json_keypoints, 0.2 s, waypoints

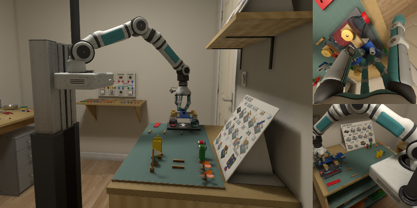R 598 343 988, 3 -8 -100, 100 5 3, 11, tips 0 -13 146, 95 -31 143, 8 11 146, -8 12 146, -100 -33 140. Base. Camera 600 -1149 1245, -12 98 -15, 99 12 1
{"arm": {"points": [594.5, 352.3, 1107.1, 582.6, 342.1, 987.2, 613.6, 343.6, 988.0], "thumb": [0.0, -12.7, 146.3], "index": [95.0, -30.5, 143.3], "middle": [8.3, 10.8, 146.0], "ring": [-8.2, 11.6, 145.8], "little": [-100.0, -32.8, 139.9]}, "base": [0.0, 0.0, 0.000]}

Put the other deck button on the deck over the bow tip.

{"arm": {"points": [594.7, 352.1, 1104.0, 588.4, 342.2, 984.2, 608.4, 343.2, 984.7], "thumb": [0.0, -1.8, 140.5], "index": [99.4, -31.9, 140.1], "middle": [2.3, 3.8, 141.0], "ring": [-4.2, 4.6, 141.8], "little": [-100.1, -32.5, 140.1]}, "base": [0.3, 0.1, 0.000]}
